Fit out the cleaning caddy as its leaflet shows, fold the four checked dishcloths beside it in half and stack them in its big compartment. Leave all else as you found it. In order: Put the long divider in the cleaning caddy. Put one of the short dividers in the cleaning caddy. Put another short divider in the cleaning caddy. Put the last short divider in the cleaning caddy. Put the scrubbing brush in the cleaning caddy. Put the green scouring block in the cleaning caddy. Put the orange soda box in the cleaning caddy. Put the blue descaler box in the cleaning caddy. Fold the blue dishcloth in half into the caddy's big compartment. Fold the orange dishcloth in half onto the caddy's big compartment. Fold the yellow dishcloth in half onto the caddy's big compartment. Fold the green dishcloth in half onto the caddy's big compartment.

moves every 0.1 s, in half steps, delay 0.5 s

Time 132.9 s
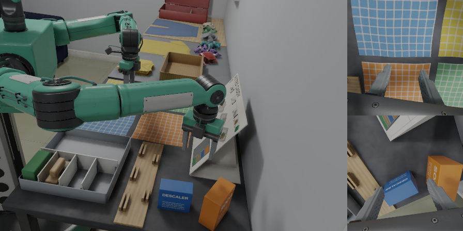C532 R531638409500600500589500455076e443582380 L464642524500600500530500595049e444594614

R539514454500512500500
R536522458499512498500
R531532464499512498500
R517546479
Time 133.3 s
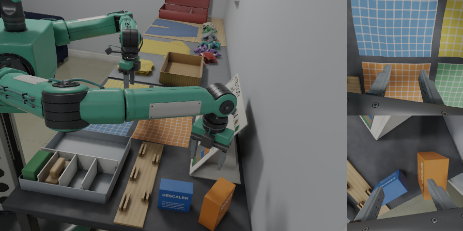C532 R538640401500600500586500448076e447584384 L465642524500600500530500595049e444594614

R506558491499502498497
R499558498
R498552501
R498538504
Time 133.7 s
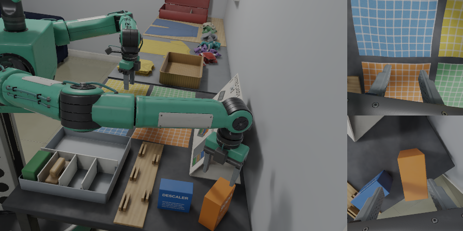C532 R547647391500600501580501440076e454589390 L465642524500600500530500595049e444594614

R497526502
R497512502
hold
hold
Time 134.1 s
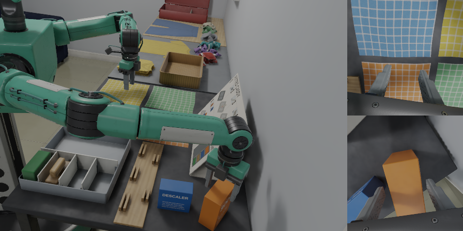C532 R548658390500600500580500440073e455595390 L464642524500600500530500595049e444594614

hold
R497496502500500500497
hold
R497496502500500500497
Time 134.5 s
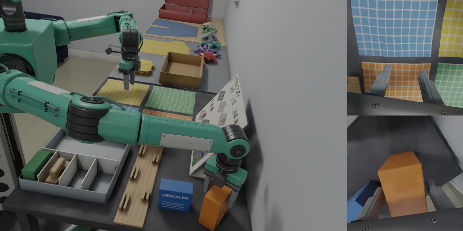C532 R548662390500600500580500440073e455597390 L464642524500600500530500595049e444594614

hold
R497498502500500500497
hold
R497496502500500500497
hold
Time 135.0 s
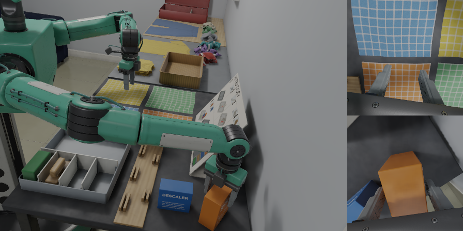C532 R548662390500600500580500440067e455597390 L465642524500600500530500595049e444594614

R497496502500500500497
hold
R497498502499500498497
hold
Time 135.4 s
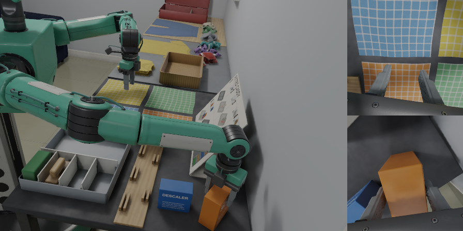C532 R548663390500600500580500440061e455597390 L465642524500600500530500595049e444594614

R496496501500500500497
hold
R497496502500500500497
R497496502
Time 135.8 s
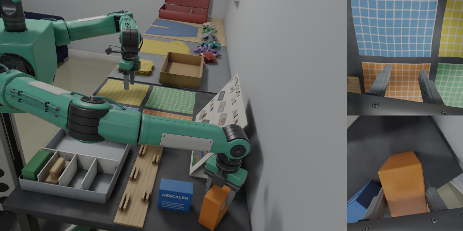C532 R548662390500600500580500440055e455597390 L465642524500600500530500595049e444594614

R497496502500500500497
hold
hold
R497486502
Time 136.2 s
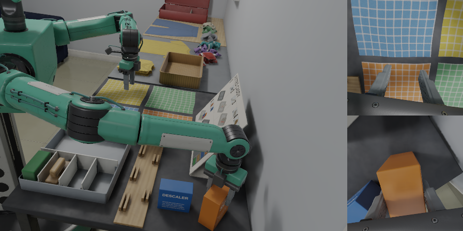C532 R548662390500600500580500440053e455597390 L465642524500600500530500595049e444594614

R496476501
R497460502
R494450502e502476511
R495440503
R495436503
R495438503
R494440502
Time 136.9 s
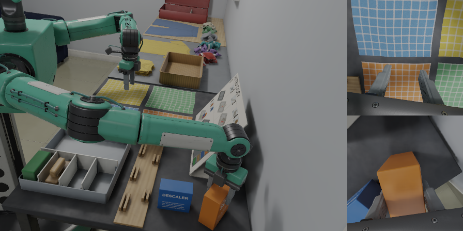C532 R548659390500600500580500440053e455595390 L465642524500600500530500595049e444594614

R494442502
R496446501
R496458501
R497470502
